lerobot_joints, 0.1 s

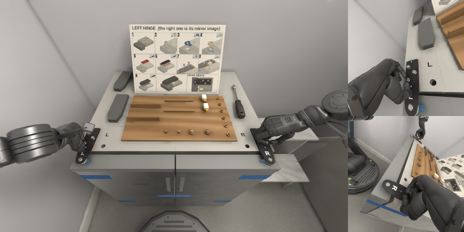R joints 109 80 -116 102 129 -63 -77, 391 -339 7, 0 4 -100, 10 99 4, 6, tips 17 32 106, 18 62 108, 7 43 74, -10 41 66, -21 39 59. L joints 103 82 -112 138 39 -76 91, 389 337 6, 3 1 -100, -91 -42 -3, 6, tips 17 -32 106, 18 -62 108, 7 -43 74, -10 -40 66, -21 -39 60. Torso joints 224. Base. Head 0 43. Camera 126 0 467, 65 0 -76, 0 -100 0
{"right_j1.pos": 109.3, "right_j2.pos": 79.9, "right_j3.pos": -116.0, "right_j4.pos": 102.0, "right_j5.pos": 129.0, "right_j6.pos": -62.8, "right_j7.pos": -76.9, "right_grip.pos": 6, "right_thumb_x.pos": 17.3, "right_thumb_y.pos": 31.7, "right_thumb_z.pos": 106.2, "right_index_x.pos": 17.9, "right_index_y.pos": 62.1, "right_index_z.pos": 108.1, "right_middle_x.pos": 6.6, "right_middle_y.pos": 43.0, "right_middle_z.pos": 73.5, "right_ring_x.pos": -9.9, "right_ring_y.pos": 40.5, "right_ring_z.pos": 65.7, "right_little_x.pos": -21.5, "right_little_y.pos": 39.5, "right_little_z.pos": 59.4, "left_j1.pos": 102.7, "left_j2.pos": 81.7, "left_j3.pos": -112.1, "left_j4.pos": 138.4, "left_j5.pos": 39.0, "left_j6.pos": -76.3, "left_j7.pos": 91.2, "left_grip.pos": 6, "left_thumb_x.pos": 17.0, "left_thumb_y.pos": -31.8, "left_thumb_z.pos": 105.9, "left_index_x.pos": 17.8, "left_index_y.pos": -62.5, "left_index_z.pos": 107.8, "left_middle_x.pos": 6.6, "left_middle_y.pos": -43.1, "left_middle_z.pos": 73.6, "left_ring_x.pos": -9.9, "left_ring_y.pos": -40.5, "left_ring_z.pos": 65.8, "left_little_x.pos": -21.1, "left_little_y.pos": -38.9, "left_little_z.pos": 59.8, "t1.pos": 223.7, "forward.pos": 0.0, "left.pos": 0.0, "turn_left.pos": 0.0, "pan.pos": 0.1, "tilt.pos": 43.1}

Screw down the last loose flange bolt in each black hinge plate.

{"right_j1.pos": 106.1, "right_j2.pos": 69.7, "right_j3.pos": -113.7, "right_j4.pos": 92.6, "right_j5.pos": 132.8, "right_j6.pos": -80.3, "right_j7.pos": -100.8, "right_grip.pos": 0, "right_thumb_x.pos": 17.3, "right_thumb_y.pos": 36.5, "right_thumb_z.pos": 106.2, "right_index_x.pos": 17.9, "right_index_y.pos": 57.5, "right_index_z.pos": 108.1, "right_middle_x.pos": 6.6, "right_middle_y.pos": 43.1, "right_middle_z.pos": 73.7, "right_ring_x.pos": -10.0, "right_ring_y.pos": 40.5, "right_ring_z.pos": 65.8, "right_little_x.pos": -20.9, "right_little_y.pos": 39.5, "right_little_z.pos": 58.9, "left_j1.pos": 102.2, "left_j2.pos": 68.1, "left_j3.pos": -111.2, "left_j4.pos": 135.1, "left_j5.pos": 47.4, "left_j6.pos": -99.1, "left_j7.pos": 122.9, "left_grip.pos": 0, "left_thumb_x.pos": 18.0, "left_thumb_y.pos": -35.5, "left_thumb_z.pos": 106.7, "left_index_x.pos": 18.7, "left_index_y.pos": -57.7, "left_index_z.pos": 107.8, "left_middle_x.pos": 6.6, "left_middle_y.pos": -43.2, "left_middle_z.pos": 73.8, "left_ring_x.pos": -10.0, "left_ring_y.pos": -40.4, "left_ring_z.pos": 64.9, "left_little_x.pos": -20.8, "left_little_y.pos": -38.6, "left_little_z.pos": 60.0, "t1.pos": 222.1, "forward.pos": -0.1, "left.pos": 0.0, "turn_left.pos": 0.0, "pan.pos": 0.0, "tilt.pos": 43.0}
